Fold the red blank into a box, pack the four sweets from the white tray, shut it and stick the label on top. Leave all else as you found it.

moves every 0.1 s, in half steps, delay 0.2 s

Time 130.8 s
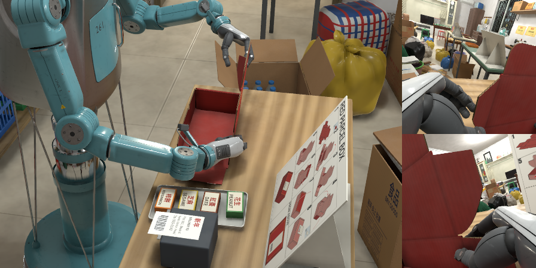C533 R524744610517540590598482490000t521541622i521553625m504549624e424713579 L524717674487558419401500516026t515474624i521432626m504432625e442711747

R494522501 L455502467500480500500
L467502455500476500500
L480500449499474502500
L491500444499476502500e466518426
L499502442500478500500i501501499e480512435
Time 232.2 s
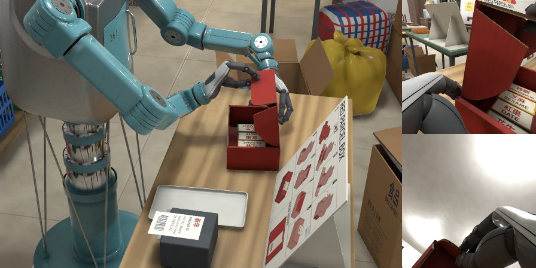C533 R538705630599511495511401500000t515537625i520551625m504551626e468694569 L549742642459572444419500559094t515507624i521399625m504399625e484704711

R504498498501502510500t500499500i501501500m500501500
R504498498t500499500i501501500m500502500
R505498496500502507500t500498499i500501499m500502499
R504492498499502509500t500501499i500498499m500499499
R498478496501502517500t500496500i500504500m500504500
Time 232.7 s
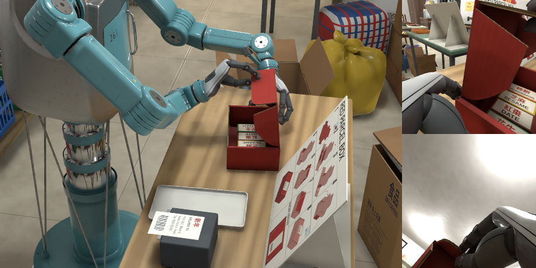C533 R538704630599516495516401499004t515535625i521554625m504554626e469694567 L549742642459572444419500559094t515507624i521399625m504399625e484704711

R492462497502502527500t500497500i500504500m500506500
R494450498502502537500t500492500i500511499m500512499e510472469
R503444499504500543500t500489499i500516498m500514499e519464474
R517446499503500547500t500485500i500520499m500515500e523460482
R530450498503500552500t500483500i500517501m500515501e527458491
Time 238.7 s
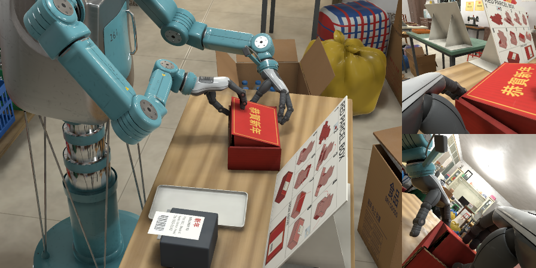C533 R524730630552585496585448494037t515522624i521574625m504575625e463696562 L549742642459572443419500559092t515507624i521402626m504399625e484703711

R492534502499500494500t500497500i500503500m500502500e492510505 Li500499500
R494536501500500496500t500497500i500504500m500502500e492508505
R497534501500500496500e492510505 Li500498499
R497522501i500501500
Ri500499500 Li500498499
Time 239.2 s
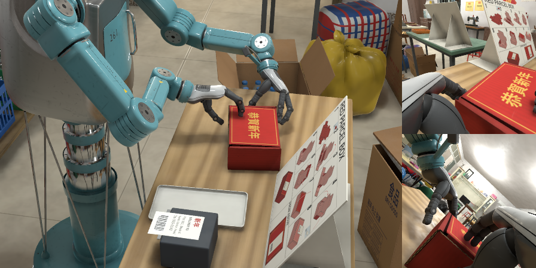C533 R522738631554584496584445494050t515515625i521580625m504580625e461699563 L549742642459572444419500559093t515507624i521401626m504399625e484704711

Rm501496501
Ri500497500 Li500497498
R499504497m501495501 L501498503i500496498
R487482499i500496500m501494501 L509478513i500496497
R473456494t500502500i500499500m500498500 L518456523
R458448469t500508500i500501500m500502499e491486459 L523444527501502498500i500498498
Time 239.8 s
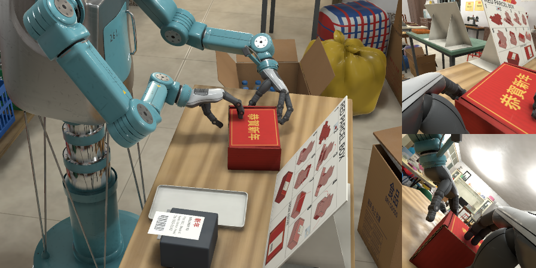C533 R521739631556583496583444494052t515515625i521580625m504582626e460700563 L549741643459572444419500559093t515507624i521401626m504399625e484703712

R448462436500502500500t500501500i500499500m500498499e476482433 L520446525502504497500i500499500
R444478410498504499500t500504499i500495499m500495499e458480417 L516456512504510493500i500501501
R441488399498504499500t500501500i500498500m500498500e446476409 L509468501508516488500t500496500i500508501m501503500
R442492394499504497500t500504500i500494500m500495500e439468406 L505478492509522482500t500490500i500513501m501509500
R442492394501504498500t500503500i500496500m500491500e432460409 L502484485510526480500t500487500i500513500m500513500
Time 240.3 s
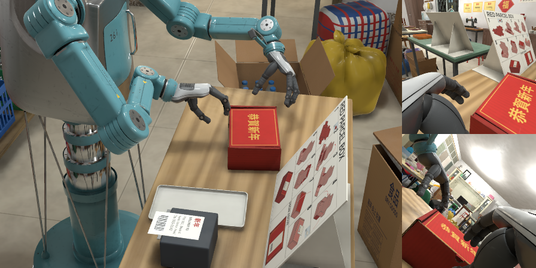C533 R508729616555583495583444493042t515519624i521576625m504577625e452695545 L554729648459575447422502563093t515507624i521399625m504399625e489698715

R443494395500504500500t500504500i500495500m500495500e424450414 L501488479511526479500t500488500i500512500m500513500
R442494397498504499500t500504500i500496500m500495500e418442420 L498490477511526479500t500487500i500512500m500512500
R441494396499506497500t500504500i500496500e414432426 L495492478511528479500t500487500i500512500m500512500
R442494394t500504499e412420434 L496494476511528479500t500488500i500512500m500512500
R443494395498504499500t501512497i500493498m500496499 L496496476513526480500t500490500i500511500m500512500
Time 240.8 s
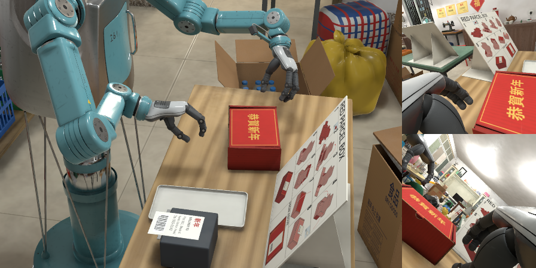C533 R493727588556582493582443490030t515524624i521570625m505569625e432681522 L554725644464586465440508580055t515489624i521420625m504417625e495693711

R442494397498504499500t500502500i500499500m500499500 L496498476513526480500t500491500i500505500m500506500
R442494397501504498500t500506498i500496499m500498499 L496496476511526479500t500498500i500504500m500505500
R442494397501504498500t499494501i500502501m500501500 L496496476511528479500t500497500m500503500
R443494395498504499500t499495501i500502501m500501501 L495496478512528477500m500501500
R443494395498504499500 L495498478511526479500t500493499i500505499m500502500
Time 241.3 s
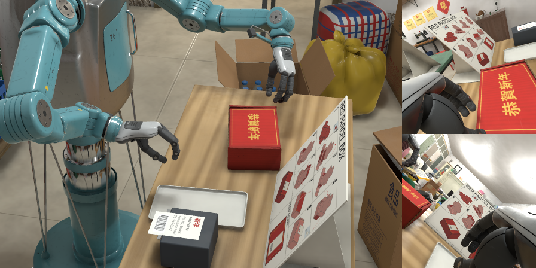C533 R476725558557581491580442487018t516532623i521565624m505566624e407656512 L554724638477596484466507594030t515476624i521432625m504431625e499689706

R441492396501504498500 L494496475511526479500t500499500i500501500m500501500
R441492396501506498500 L493498477511526479500i500499500
R443494395e459444516 L495496478511528479500t500501500
R448494403498504499500e466458516 L495498478510526480500
R466496438 L497498486508516488500
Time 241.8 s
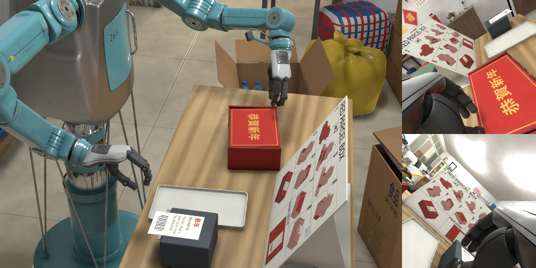C533 R462723533558581489579441484025t515527624i521567625m505567626e392636514 L553724633493600497488502599025t515474624i521434625m504433625e501686701

hold
hold
hold
R500500500
hold
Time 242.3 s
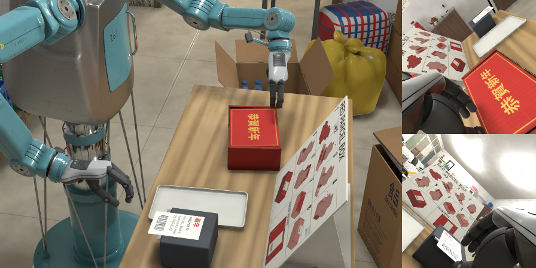C533 R457723522558581488579441484025t515527624i521567625m505567626e390633515 L553724631500600502498498600025t515473624i521433625m504433625e502685699

R504506498498500492500
R513520494494500475500
R521530490493500462500
R524534492491500459500
R524534492491500459500
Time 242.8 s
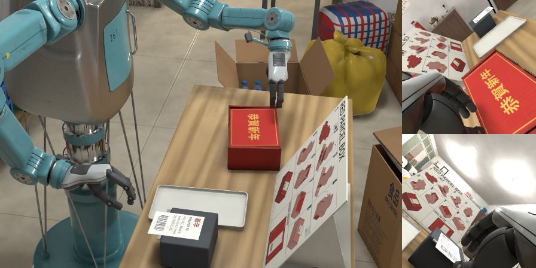C533 R460726520573567485566426486025t515527624i521567625m505567626e396643512 L553724631500600502498498600025t515473624i521433625m504433625e502685699

R524532492491500459500
R525532490491502461500
R528530489493502467500e538586522
R531522492494502475500e519562522
R531512492e509532513
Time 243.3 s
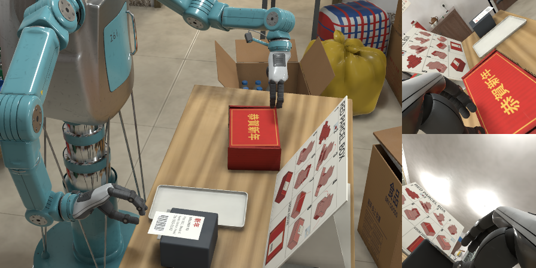C533 R467733518590539482538408492025t515527624i521567625m505567626e411669515 L553724631500600502498498600025t515473624i521433625m504433625e502685699

R533506493
R533504493
R525504494500500500500
R511502498
R503500499t500505500i500495500m500494500
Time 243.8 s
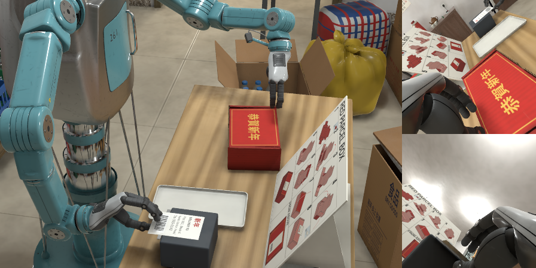C533 R475735516592534481533406493025t515527624i521567625m505567626e414673516 L553724631500600502498498600025t515473624i521433625m504433625e502685699

hold
Ri500494500m500494500
Rt500504501i500494500m500494500
Ri500494500m500494500
Rt500504500i500494500m500494500
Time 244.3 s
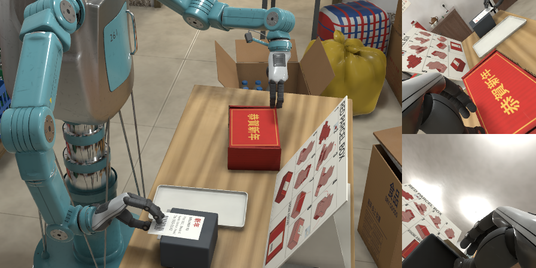C533 R476735516592534481533406493012t515532625i521559626m505559626e414673516 L553724631500600502498498600025t515473624i521433625m504433625e502685699

Rt500506500i500494500m500494500
Rt500507500i500494500m500495500
hold
Rt500503499i500497499m500498499
Rt501506497i500495498m500497498
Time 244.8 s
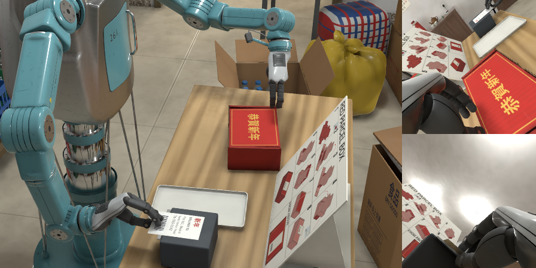C533 R476735516592534481533406493000t515538625i521553626m505553626e414673516 L553724631500600502498498600025t515473624i521433625m504433625e502685699

Rt501511496i499493497m500495497
Rt501513495i499492496
Rt501512496
hold
Rt501511496
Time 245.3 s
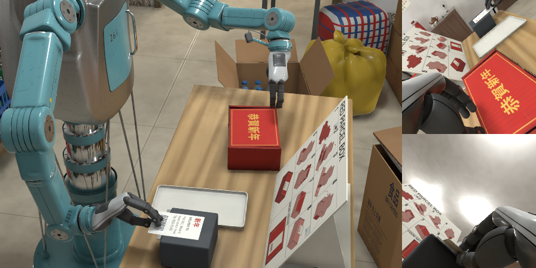C533 R476735516592534481533406493000t515540624i521552625m504552626e414673516 L553724631500600502498498600025t515473624i521433625m504433625e502685699

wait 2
R492496502
R486490503
R479484503
R475478506
R481472504
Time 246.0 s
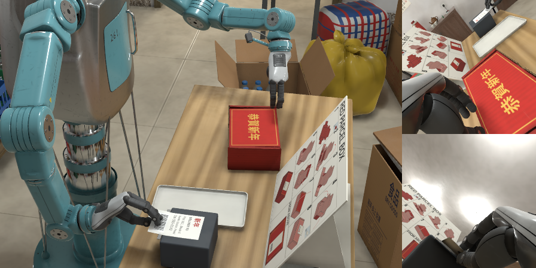C533 R474733517592534481534406493000t515541624i521551625m504552626e412672516 L553724631500600502498498600025t515473624i521433625m504433625e502685699

R483464504
R486450503
R489436502m500494497
R493430500
R496434500
